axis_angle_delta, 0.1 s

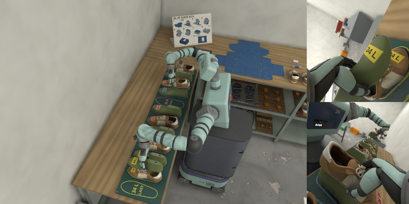R 401 -154 118, -30 0 -95, -1 100 0, 53, tips 13 9 104, 17 74 105, 3 75 105. L 387 594 115, -34 -1 -94, 1 -100 1, 53, tips 12 -6 105, 18 -72 105, 3 -71 105. Base. Camera 162 1253 1348, 19 -67 -72, -96 -29 1

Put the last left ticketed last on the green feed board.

right position: 0.0 -0.1 0.0; rotation: 0.83 -0.55 0.11 0.2; gripper: 3.7; thumb: 0.1 0.8 0.0; index: 0.0 -0.2 0.0; middle: 0.1 -0.5 -0.1
left position: 0.0 -0.1 0.2; rotation: 0.98 -0.18 0.01 0.2; gripper: 3.8; thumb: 0.3 -3.7 -0.9; index: -0.1 2.5 -0.4; middle: 0.0 1.4 -0.3
base: 0.0 5.0 0.1
